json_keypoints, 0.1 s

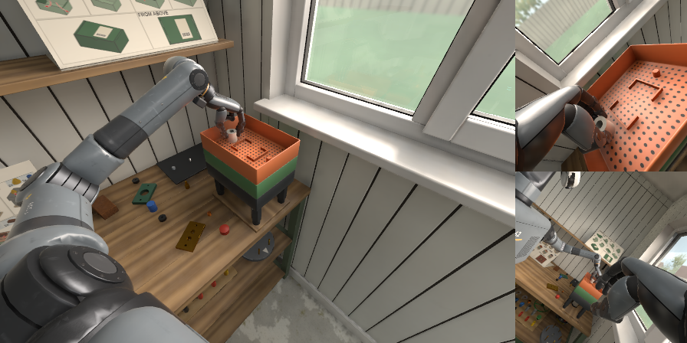R 361 -205 440, 11 57 -82, 14 80 58, 24, tips 16 26 124, 25 67 124, 6 67 125, -13 40 66. L 585 402 257, 1 -2 -100, -88 48 -2, 22, tips 17 -25 123, 25 -64 125, 6 -65 125, -14 -43 56. Base. Head 30 42. Camera 123 42 614, 64 37 -67, 50 -87 0
{"right": {"points": [348.0, -273.3, 537.9, 357.5, -223.0, 427.2, 363.7, -187.5, 452.6], "thumb": [16.4, 26.5, 123.7], "index": [25.4, 67.3, 124.3], "middle": [5.6, 66.8, 124.6], "ring": [-13.1, 40.3, 66.3]}, "left": {"points": [584.0, 404.3, 377.3, 567.0, 412.1, 256.9, 603.9, 391.8, 257.8], "thumb": [17.0, -25.5, 123.1], "index": [25.0, -63.8, 124.6], "middle": [5.6, -64.6, 124.7], "ring": [-13.5, -42.6, 56.4]}, "base": [0.0, 0.0, 0.000], "head": [0.522, 0.733]}

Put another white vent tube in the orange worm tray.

{"right": {"points": [347.9, -273.4, 537.9, 357.4, -223.1, 427.2, 363.6, -187.7, 452.6], "thumb": [16.6, 25.8, 123.7], "index": [25.4, 68.0, 124.3], "middle": [5.6, 66.5, 124.7], "ring": [-13.2, 40.3, 66.4]}, "left": {"points": [583.9, 404.3, 377.7, 566.3, 412.4, 257.3, 604.5, 391.5, 258.2], "thumb": [17.1, -25.1, 122.9], "index": [25.0, -64.6, 124.5], "middle": [5.6, -65.5, 124.6], "ring": [-13.4, -42.3, 56.7]}}
